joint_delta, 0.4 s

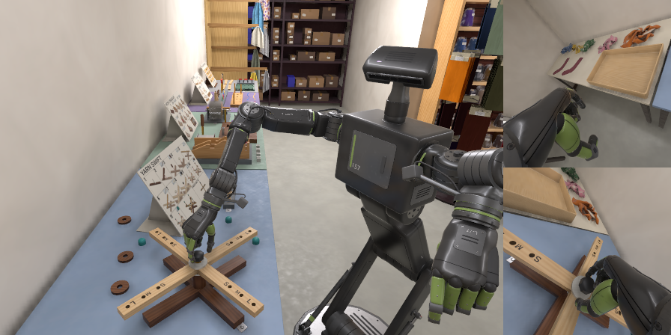R joints 100 28 -122 80 -106 34 -130, 621 -117 142, 0 1 -100, 95 31 1, 28, tips 16 19 125, 17 81 126, 6 43 74, -10 40 66, -21 39 59. L joints 75 78 -43 111 68 -99 48, 442 439 373, 0 -1 -100, -90 -43 0, 38, tips 15 -11 114, 15 -83 115, 6 -43 74, -10 -40 66, -21 -39 59. Torso joints 462. Base. Camera 881 613 772, -46 -78 -42, -87 50 1

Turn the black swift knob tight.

R477483515412578495393495t499499499i498487499m500500500r500500500l500500500 L498503500497501504497501t500500500i500500500m500500499r500501500l500500500 B500500498
